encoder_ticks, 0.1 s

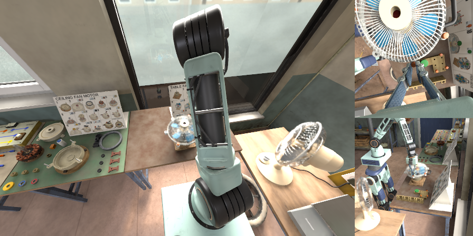R joints -12 35 -35 117 32 38 45, 441 -128 175, 0 -1 -100, 100 2 0, 14. Torso joints 456. Base. Camera -5 122 789, 65 -12 -75, -18 -98 0
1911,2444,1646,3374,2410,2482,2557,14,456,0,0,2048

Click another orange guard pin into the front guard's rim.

1909,2438,1645,3379,2408,2479,2558,25,455,0,0,2048
